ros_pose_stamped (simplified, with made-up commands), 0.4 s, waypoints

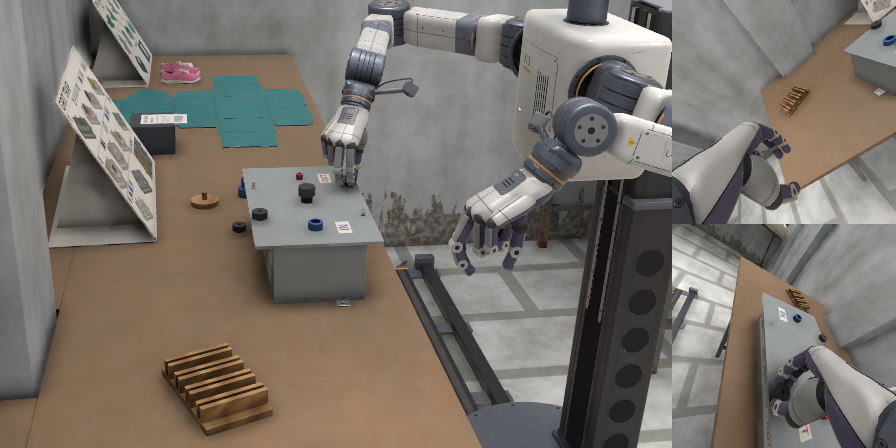R 459 -83 130, 1 0 -100, 53 85 1, 19, tips 16 28 124, 24 61 125, 5 62 125, -10 40 59, -21 40 53. L 379 482 218, 0 0 -100, -100 0 0, 42, tips 15 -18 124, 24 -76 126, 7 -75 126, -10 -40 66, -22 -40 59. Base. Camera 792 1525 752, -17 -90 -40, -98 18 3
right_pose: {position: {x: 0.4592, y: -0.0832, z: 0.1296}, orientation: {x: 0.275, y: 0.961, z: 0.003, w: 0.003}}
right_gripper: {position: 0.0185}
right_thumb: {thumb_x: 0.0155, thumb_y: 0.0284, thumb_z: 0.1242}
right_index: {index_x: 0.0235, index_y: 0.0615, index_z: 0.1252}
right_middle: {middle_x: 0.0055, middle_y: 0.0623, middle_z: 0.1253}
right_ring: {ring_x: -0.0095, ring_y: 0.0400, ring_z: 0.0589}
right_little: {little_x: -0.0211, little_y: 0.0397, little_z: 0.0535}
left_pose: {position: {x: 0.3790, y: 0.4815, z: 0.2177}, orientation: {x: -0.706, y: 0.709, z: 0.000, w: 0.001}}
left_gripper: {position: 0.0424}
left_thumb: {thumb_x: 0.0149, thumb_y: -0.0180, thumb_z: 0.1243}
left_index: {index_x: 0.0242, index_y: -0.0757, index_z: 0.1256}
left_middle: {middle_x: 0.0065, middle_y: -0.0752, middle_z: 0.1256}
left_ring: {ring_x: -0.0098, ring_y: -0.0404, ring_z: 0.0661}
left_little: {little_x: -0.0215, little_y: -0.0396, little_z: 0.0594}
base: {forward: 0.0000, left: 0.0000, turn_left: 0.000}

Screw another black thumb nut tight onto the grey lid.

right_pose: {position: {x: 0.4595, y: -0.0840, z: 0.1297}, orientation: {x: 0.459, y: 0.888, z: 0.003, w: 0.002}}
right_gripper: {position: 0.0033}
right_thumb: {thumb_x: 0.0180, thumb_y: 0.0548, thumb_z: 0.1141}
right_index: {index_x: 0.0215, index_y: 0.0483, index_z: 0.1202}
right_middle: {middle_x: 0.0055, middle_y: 0.0480, middle_z: 0.1185}
right_ring: {ring_x: -0.0105, ring_y: 0.0417, ring_z: 0.0563}
right_little: {little_x: -0.0211, little_y: 0.0410, little_z: 0.0510}
left_pose: {position: {x: 0.3790, y: 0.4814, z: 0.2177}, orientation: {x: -0.706, y: 0.709, z: 0.000, w: 0.001}}
left_gripper: {position: 0.0423}
left_thumb: {thumb_x: 0.0149, thumb_y: -0.0178, thumb_z: 0.1243}
left_index: {index_x: 0.0242, index_y: -0.0755, index_z: 0.1256}
left_middle: {middle_x: 0.0065, middle_y: -0.0757, middle_z: 0.1256}
left_ring: {ring_x: -0.0098, ring_y: -0.0398, ring_z: 0.0654}
left_little: {little_x: -0.0214, little_y: -0.0396, little_z: 0.0587}
